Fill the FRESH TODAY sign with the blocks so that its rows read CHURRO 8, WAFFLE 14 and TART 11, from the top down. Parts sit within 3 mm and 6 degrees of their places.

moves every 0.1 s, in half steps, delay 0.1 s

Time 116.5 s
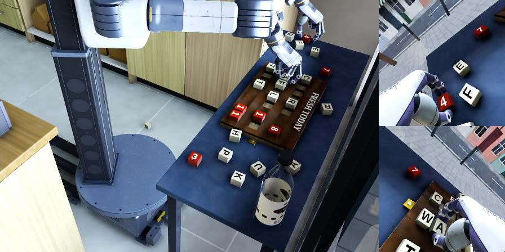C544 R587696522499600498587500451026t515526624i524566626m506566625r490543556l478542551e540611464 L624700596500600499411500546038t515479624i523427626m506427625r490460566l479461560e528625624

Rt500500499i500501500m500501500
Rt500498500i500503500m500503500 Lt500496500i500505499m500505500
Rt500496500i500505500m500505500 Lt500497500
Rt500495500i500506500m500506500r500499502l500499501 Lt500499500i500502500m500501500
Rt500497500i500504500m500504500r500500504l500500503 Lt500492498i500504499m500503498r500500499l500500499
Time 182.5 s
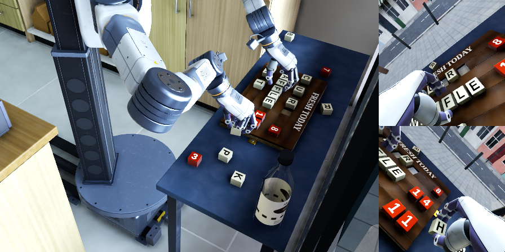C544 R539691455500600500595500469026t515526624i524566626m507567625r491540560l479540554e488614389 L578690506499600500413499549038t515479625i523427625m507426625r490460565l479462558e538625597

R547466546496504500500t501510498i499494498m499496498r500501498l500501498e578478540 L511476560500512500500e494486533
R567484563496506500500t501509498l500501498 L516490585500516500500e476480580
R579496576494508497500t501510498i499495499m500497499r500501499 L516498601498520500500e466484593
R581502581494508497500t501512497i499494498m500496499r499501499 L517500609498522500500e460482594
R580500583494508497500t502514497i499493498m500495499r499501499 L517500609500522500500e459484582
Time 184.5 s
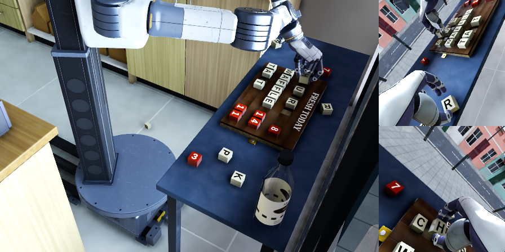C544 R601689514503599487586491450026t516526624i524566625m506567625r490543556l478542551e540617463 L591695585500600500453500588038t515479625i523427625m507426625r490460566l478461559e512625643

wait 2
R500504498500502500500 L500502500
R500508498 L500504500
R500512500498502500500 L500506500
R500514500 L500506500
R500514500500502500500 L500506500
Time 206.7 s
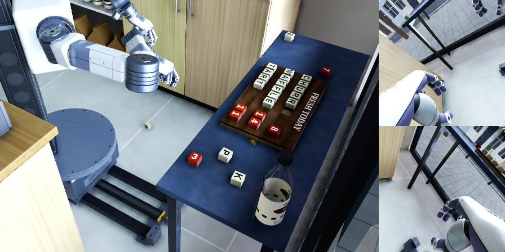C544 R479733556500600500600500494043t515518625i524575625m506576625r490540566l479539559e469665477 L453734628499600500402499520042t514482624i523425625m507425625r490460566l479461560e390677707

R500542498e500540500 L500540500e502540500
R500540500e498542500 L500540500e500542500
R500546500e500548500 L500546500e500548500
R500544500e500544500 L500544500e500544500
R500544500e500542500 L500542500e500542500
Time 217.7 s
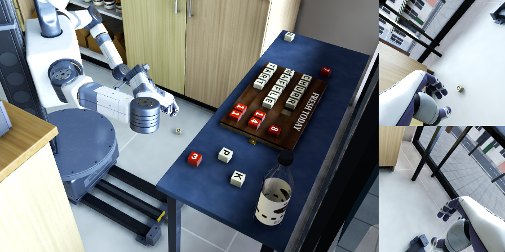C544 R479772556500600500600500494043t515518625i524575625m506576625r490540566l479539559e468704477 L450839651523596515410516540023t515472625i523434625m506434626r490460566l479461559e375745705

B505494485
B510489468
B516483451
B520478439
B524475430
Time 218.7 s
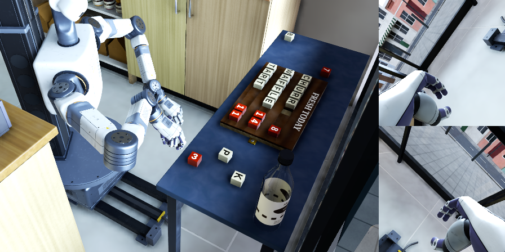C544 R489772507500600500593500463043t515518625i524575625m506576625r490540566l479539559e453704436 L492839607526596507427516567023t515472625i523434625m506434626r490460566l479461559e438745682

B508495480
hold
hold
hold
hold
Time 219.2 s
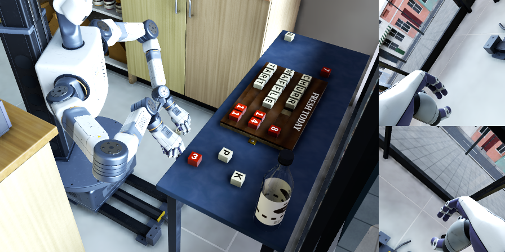C544 R489772497500600500590500456043t515518625i524575625m506576625r490540566l479539559e448704429 L499839597527596505432515572023t515472625i523434625m506434626r490460566l479461559e450745675

hold
L499504506500494500500t500506500i500493500m500494500
L498510514498484502500t500508500i500492500m500492500
L497522526496468501500i500493500
L496532536494454501500
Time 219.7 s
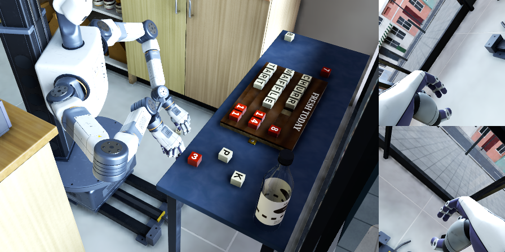C544 R489772497500600500590500456043t515518625i524575625m506576625r490540566l479539559e448704429 L499839598526596505429516568033t515477625i523429625m506429626r490460566l479461559e449745675

L494542548492440503500
L495546558490430503500e477540489
L494550564490424503500e482540486
L492552563488422502500e484542480
L492554563487420504500
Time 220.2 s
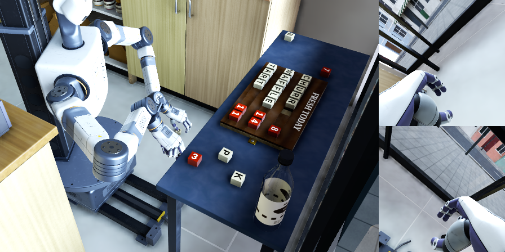C544 R489772497500600500590500456043t515518625i524575625m506576625r490540566l479539559e448704429 L497849610520598510404517523039t515480625i523426625m506426626r490460566l479461559e443754673

L494552564489422505500
L494554566489422505500
L492552565489422505500e491536473
L494552566489422505500e495532473
L494552564489422505500e498532471
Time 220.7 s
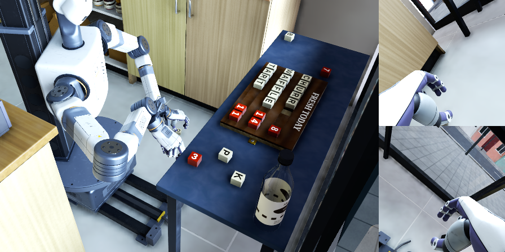C544 R489772497500600500590500456043t515518625i524575625m506576625r490540566l479539559e448704429 L495863627509599509411512455039t515480625i523426625m506426626r490460566l479461559e439764668

L494552566489422505500e498532469
L492550563491424505500e500528470
L495544556492432503500e502524472
L494538546492444503500e503520476
L496524534494460501500
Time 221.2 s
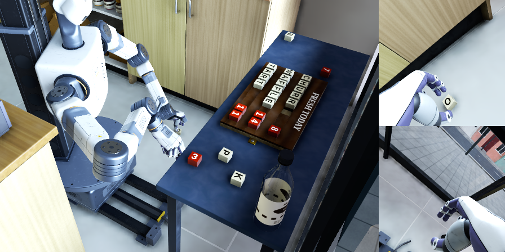C544 R489772497500600500590500456043t515518625i524575625m506576625r490540566l479539559e448705429 L493876642501600503457503410039t515480625i523426625m506426626r490460566l479461559e439772661

L497514522498476502500
L499508510500490502500
hold
L502500500500500500500
hold
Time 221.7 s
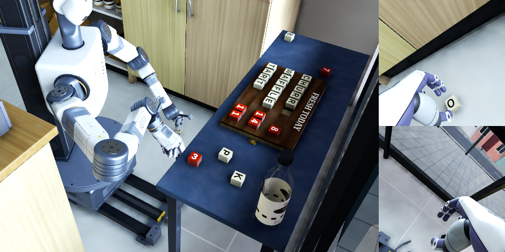C544 R489772497500600500590500456043t515518625i524575625m506576625r490540566l479539559e448704429 L493880647500600500476500403039t515480625i523426625m506426626r490460566l479461559e439774658

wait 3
L500504500
L500510500
L500512502500498500500
L500512502
L500512502
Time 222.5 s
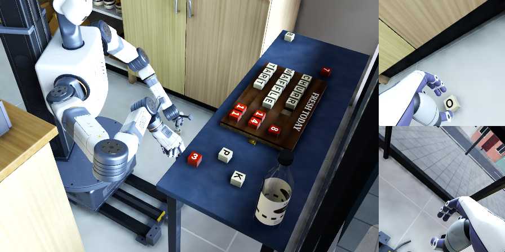C544 R489772497500600500590500456043t515518625i524575625m506576625r490540566l479539559e448704429 L493881647500600500477500403039t515480625i523426625m506426626r490460566l479461559e439775657

L500514500
L500512500
L500512500
L500512500
L500512500
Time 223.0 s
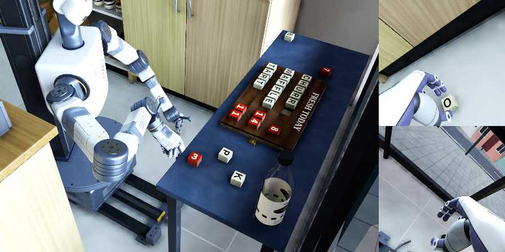C544 R489772497500600500590500456043t515518625i524575625m506576625r490540566l479539559e448704429 L493884648500600500477500403039t515480625i523426625m506426626r490460566l479461559e439776655

L500512500
L500512500
L500512500
L500512500
L500514500
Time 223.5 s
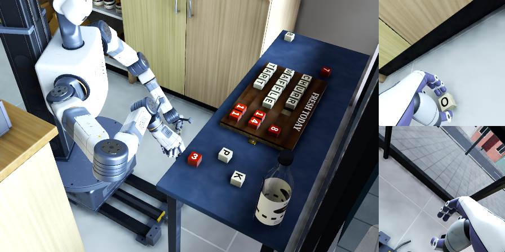C544 R489772497500600500590500456043t515518625i524575625m506576625r490540566l479539559e448704429 L493887648500600500477500403039t515480625i523426625m506426626r490460566l479461559e440778652

L500514500
L500512500
hold
hold
hold
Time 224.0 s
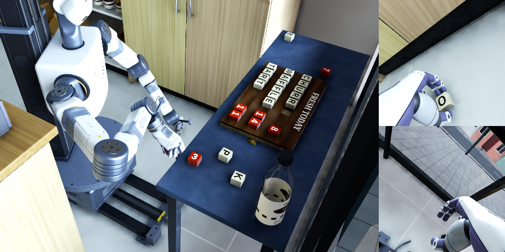C544 R489772497500600500590500456043t515518625i524575625m506576625r490540566l479539559e448704429 L493890648500600500477500403039t515480625i523426625m506426626r490460566l479461559e440779649

hold
L500504502
L500508502
L498512500
L498510500
L500510500
L500500500
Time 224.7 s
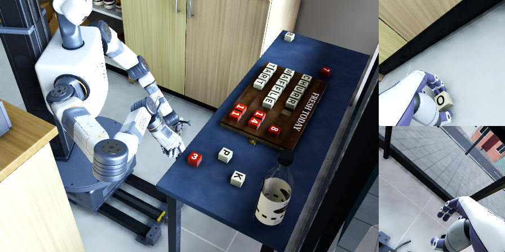C544 R489772497500600500590500456043t515518625i524575625m506576625r490540566l479539559e448704429 L493892648500600500477500403039t515480625i523426625m506427625r490460566l479461559e440780648

L498500500m501499500
hold
hold
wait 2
L500494500500498500500
L500490500t500500499
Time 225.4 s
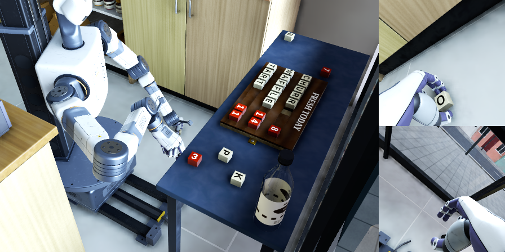C544 R489772497500600500590500456043t515518625i524575625m506576625r490540566l479539559e448704429 L493892648500600500477500403040t515481625i523426625m507426625r490460566l479461559e440780648

L502490500500498500500
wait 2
L500500500t500500501
hold
Lt500496500i500505500m500505500
Lt500495500
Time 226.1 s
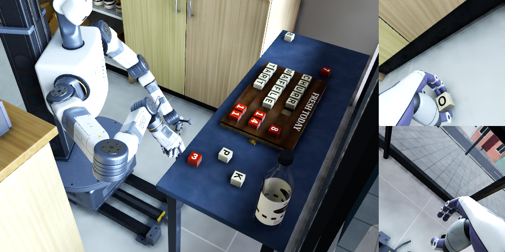C544 R489772497500600500590500456043t515518625i524575625m506576625r490540566l479539559e448704429 L493890648500600500478500402040t515481625i523426625m507426625r490460566l479461559e440779649

Lt500495500i500505500m500505500
Lt500496500i500504500m500504500
Li500501500m500502500
Lt501491498i500504499m499505498r500500498l500500499
Lt501484496i499507498m499507497r500500497l500500497
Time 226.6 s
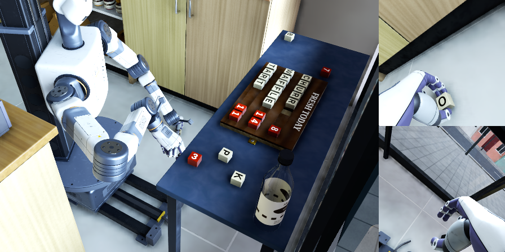C544 R489772497500600500590500456043t515518625i524575625m506576625r490540566l479539559e448704429 L493890648500600500478500402029t515476625i524432625m507432626r490460566l479461559e440779649

hold
L500498500i499508498m500507498r500500497l501500497
L500492500r500500497
L500484500t501487497i499507499l501499498
L500478500t501488497m500506498r500500497l500500498
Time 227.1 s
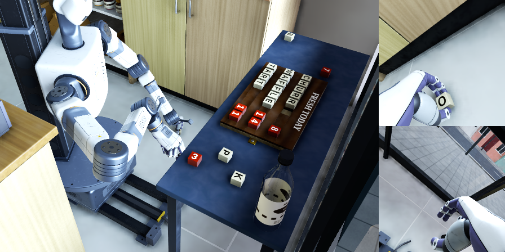C544 R489772497500600500590500456043t515518625i524575625m506576625r490540566l479539559e448704429 L493889648500600500478500402026t515474624i523433625m506433625r490460561l479461555e440779650

L500472500t501489497i500506498l500500498
L500468500t501490498i500505499m500505499r500499497l500500498
L500468500t501491498i500504499m500504499l500499498
L500474502
L500484500t500492498r499499499l500499499
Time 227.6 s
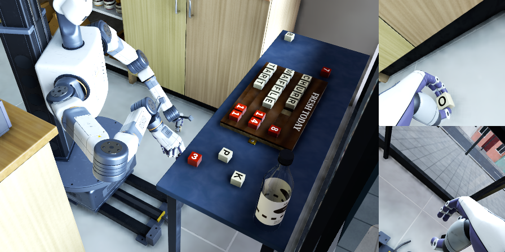C544 R489772497500600500590500456043t515518625i524575625m506576625r490540566l479539559e448704429 L493882648500600500478500402026t515474624i524433625m507433625r491459558l479460552e438776656

Ll500499499
Lt500493499i499504499r499499499
Lr500498499
Lt501492498
hold
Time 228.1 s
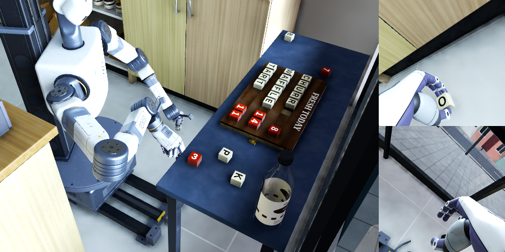C544 R489772497500600500590500456043t515518625i524575625m506576625r490540566l479539559e448704429 L493880648500600500478500402027t515475624i523433625m507433625r490458556l478458551e438775657

L500492496500504500500t501493498i500503499m500503499
L501482488500508500500t501492498
L505466478500516500500t501491498i500504499m499504498
L508450467500524500500t501489498i499506499m499505498e504474529
L510432455500532500500t501488498m500506498
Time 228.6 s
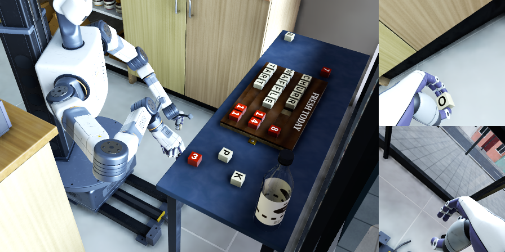C544 R489772497500600500590500456043t515518625i524575625m506576625r490540566l479539559e448704429 L493877645500600500473500404027t515474624i524433625m507433625r490457556l478458551e438774659

L510420449500536500500t501487497m500506498
L513414445500540500500t501488497
L513412443500542500500t501490498m500505499
L513412441500542500500t501491498i500505499e513462528
L511414441500540502500t500492498m500504499e515462524
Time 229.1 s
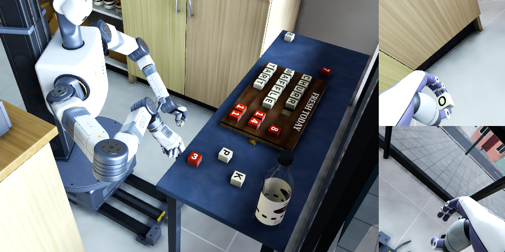C544 R489772497500600500590500456043t515518625i524575625m506576625r490540566l479539559e448704429 L496857633500600500444500417026t515474624i523433625m506433625r490457556l478458551e439765668

L513414443498540500500i499504499e516464520
L513414443498540500500t500493499i499504499
L513414443500540500500i499503499m499503499
L513412441500542500500t501493499r500500501l500500501
L513412441500542500500m500503499
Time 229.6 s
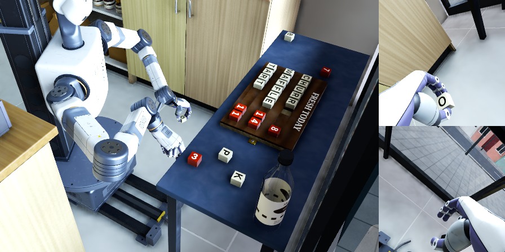C544 R489772497500600500590500456043t515518625i524575625m506576625r490540566l479539559e448705429 L499836618500600500419500441027t515475624i523433625m506433625r490457556l478458551e443757672

L513414443500542500500t501494499r500501501e523466509
L513414443500540500500e526466505
L513412443498540502500l501501501e526466503
L513414443498540502500e526470501
L513412441500542500500e529472498
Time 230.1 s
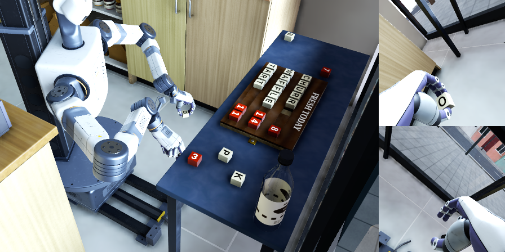C544 R489772497500600500590500456043t515518625i524575625m506576625r490540566l479539559e448704429 L502814604500600500404500473027t515475625i523433625m507433625r490458557l478459552e448749674

L511414443500542500500e531470494
L513410441500542500500e533468494
L513414443498540500500e536466488
L513416443498538500500
L510424451500536500500
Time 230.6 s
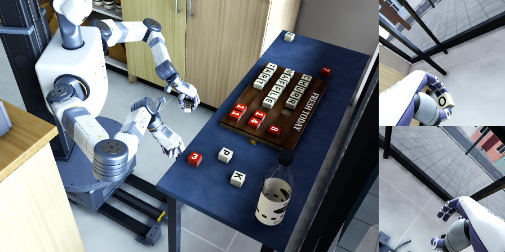C544 R489772497500600500590500456043t515518625i524575625m506576625r490540566l479539559e448705429 L505792589500600500400500509027t515475625i523433625m507433625r490458557l479459552e456741672

L509438459500530500500
L508456471500522500500
L504474482500512502500
L501486492
L500494498498502500500
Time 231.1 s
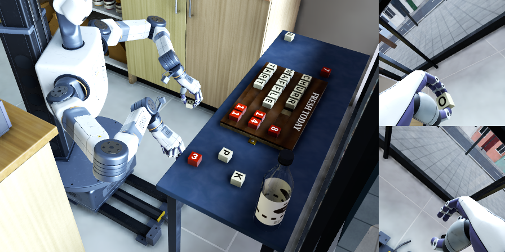C544 R489772497500600500590500456043t515518625i524575625m506576625r490540566l479539559e448705429 L507778580500600500405500531027t515475625i523433625m507433625r490458557l479459552e462736669

hold
hold
Lt499494498r500500501
R500498500
R500494500e500494500 L500494500e502492498
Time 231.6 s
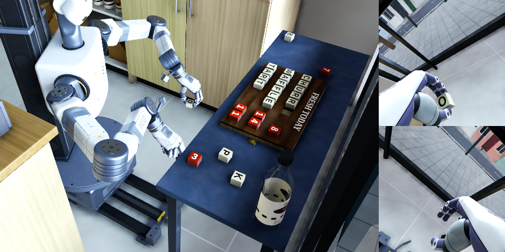C544 R489772497500600500590500456043t515518625i524575625m506576625r490540566l479539559e448705429 L507777580500600500405500532027t515475624i523433625m507433625r490458558l479459552e462736669

R500488500e500486500 L500488500t501491498i500504499m500504498e502484498
R500480500e500478500 L500478500t501488498i500505499m500505498r500499499l500499499e502476498
R500472500e500472500 L500474500t501487497i500506499m500506498r500499498e500472498
R500466500e500466500 L500466500t501487497e500466498
R500460500e500462500 L500460500t501488497m499506498l500500499e500460498
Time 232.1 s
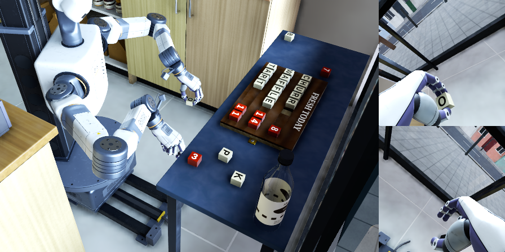C544 R489768497500600500590500456043t515518625i524575625m506576625r490540566l479539559e448701429 L507773580500600500405500532026t514474624i524433625m507433625r490457557l478459552e463732669

R500454500e500458500 L500454500t501489498i499505499e502458498
R500450500e498456500 L500450500t501490498m499505499e502456498
R500454500e498456500 L500454500e502458498
R500460500e500462500 L500460500t501491498i499504499e500462498
R500462500e500462500 L500462500t501492498m500504498e500462498
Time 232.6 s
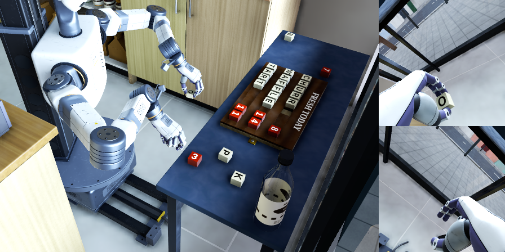C544 R489757497500600500590500456043t515518625i524575625m506576625r490540566l479539559e448690429 L507762580500600500405500532026t514474624i524433625m506433626r490457556l478459551e463721669

R500460500e500460500 L500460500i500504499e500460498
R500462500e500460500 L498462500t501493499e500460498
R500460500e500460500 L500460500m500503499e500460498
R500460500e500460500 L500460500t501492498m500504499e500460498
R500460500e500460500 L500460500t501491498e500460498
